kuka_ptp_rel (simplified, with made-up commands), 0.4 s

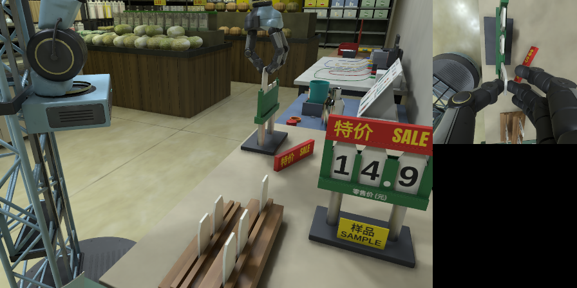R joints 1 17 -1 111 -5 47 43, 660 -42 292, 9 -8 -99, 74 -67 12, 0, tips 0 -12 176, 30 25 178, 0 11 177, -30 25 178. Torso joints 507. Camera 228 -975 466, 25 88 -40, 96 -28 0

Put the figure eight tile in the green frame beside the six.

PTP_REL {A1 0.05, A2 0.57, A3 -0.07, A4 0.48, A5 -0.03, A6 -1.06, A7 -0.01}
